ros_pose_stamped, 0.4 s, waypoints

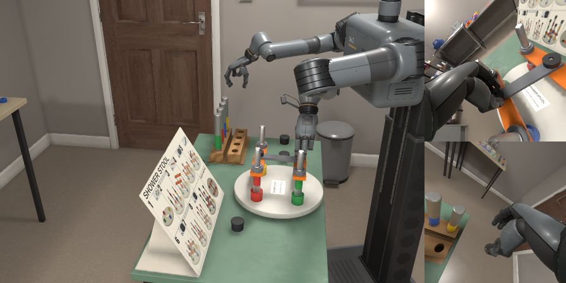R 430 -522 233, 0 -1 -100, 86 -51 0, 49, tips 17 14 124, 26 79 124, 6 80 125, -13 41 67. L 324 45 176, 1 0 -100, -33 -94 0, 22, tips 17 -25 124, 25 -63 125, 6 -64 124, -14 -43 56. Base. Camera 800 1314 916, -12 -88 -46, -99 15 -3
right_pose: {position: {x: 0.4304, y: -0.5223, z: 0.2331}, orientation: {x: 0.869, y: 0.494, z: -0.003, w: 0.002}}
right_gripper: {position: 0.0492}
right_thumb: {thumb_x: 0.0168, thumb_y: 0.0139, thumb_z: 0.1236}
right_index: {index_x: 0.0265, index_y: 0.0791, index_z: 0.1244}
right_middle: {middle_x: 0.0056, middle_y: 0.0802, middle_z: 0.1250}
right_ring: {ring_x: -0.0131, ring_y: 0.0405, ring_z: 0.0666}
left_pose: {position: {x: 0.3236, y: 0.0448, z: 0.1761}, orientation: {x: -0.986, y: 0.169, z: -0.005, w: 0.002}}
left_gripper: {position: 0.0219}
left_thumb: {thumb_x: 0.0173, thumb_y: -0.0253, thumb_z: 0.1236}
left_index: {index_x: 0.0250, index_y: -0.0632, index_z: 0.1248}
left_middle: {middle_x: 0.0056, middle_y: -0.0643, middle_z: 0.1241}
left_ring: {ring_x: -0.0136, ring_y: -0.0427, ring_z: 0.0562}
base: {forward: 0.0000, left: 0.0000, turn_left: 0.000}

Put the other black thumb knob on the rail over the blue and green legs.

right_pose: {position: {x: 0.4300, y: -0.5214, z: 0.2338}, orientation: {x: 0.869, y: 0.494, z: -0.003, w: 0.002}}
right_gripper: {position: 0.0488}
right_thumb: {thumb_x: 0.0168, thumb_y: 0.0138, thumb_z: 0.1236}
right_index: {index_x: 0.0267, index_y: 0.0796, index_z: 0.1248}
right_middle: {middle_x: 0.0056, middle_y: 0.0800, middle_z: 0.1250}
right_ring: {ring_x: -0.0133, ring_y: 0.0406, ring_z: 0.0663}
left_pose: {position: {x: 0.3226, y: 0.0480, z: 0.1778}, orientation: {x: -0.986, y: 0.167, z: -0.004, w: 0.003}}
left_gripper: {position: 0.0243}
left_thumb: {thumb_x: 0.0176, thumb_y: -0.0237, thumb_z: 0.1238}
left_index: {index_x: 0.0250, index_y: -0.0649, index_z: 0.1248}
left_middle: {middle_x: 0.0056, middle_y: -0.0660, middle_z: 0.1242}
left_ring: {ring_x: -0.0135, ring_y: -0.0428, ring_z: 0.0561}
base: {forward: 0.0000, left: 0.0000, turn_left: 0.001}
